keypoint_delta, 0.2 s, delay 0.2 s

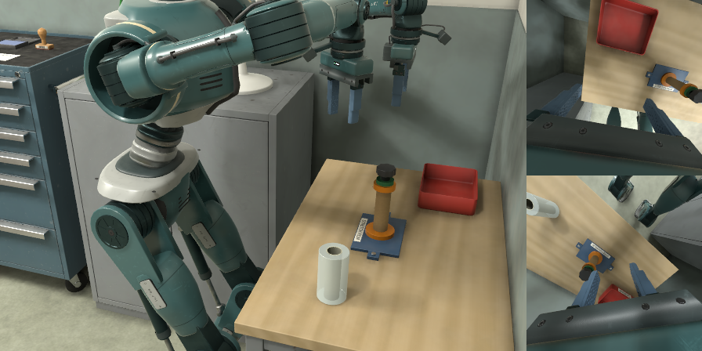R 163 405 1107, 0 100 0, -54 0 84, 54. L 318 420 1278, 0 100 -1, -32 -1 -95, 110. Base. Camera 1469, 0 44 90, 100 0 0

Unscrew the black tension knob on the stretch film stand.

R537528476438500491565500507 L500500500 B500500500
